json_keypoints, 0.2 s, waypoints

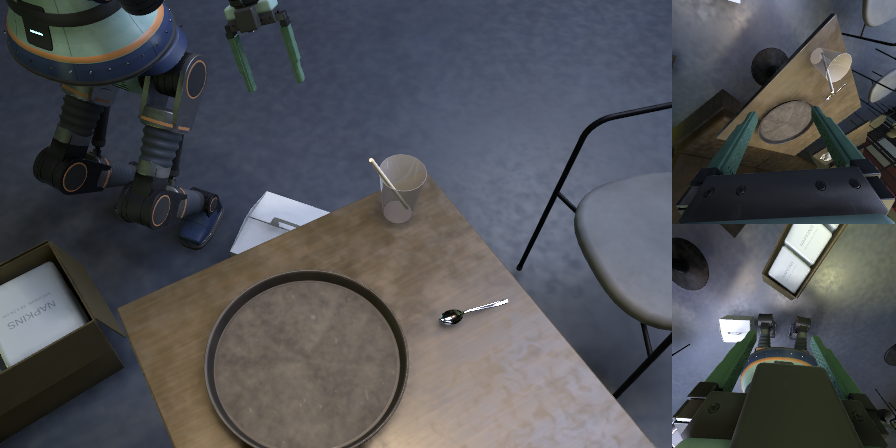R 347 19 329, 0 0 -100, 0 -100 0, 80. L 171 611 284, 24 41 -88, -33 89 32, 80. Camera 918 1085 1082, -53 -25 -81, -43 90 0
{"right": {"points": [346.7, 18.8, 448.8, 346.8, 69.1, 328.9, 346.8, -30.9, 328.7]}, "left": {"points": [142.2, 562.2, 389.7, 154.8, 655.7, 300.3, 187.9, 567.0, 268.1]}}

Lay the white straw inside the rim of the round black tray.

{"right": {"points": [346.8, 19.0, 448.7, 346.8, 69.1, 328.8, 346.8, -30.9, 328.7]}, "left": {"points": [125.7, 603.0, 374.0, 136.7, 704.3, 293.3, 176.9, 620.8, 255.9]}}
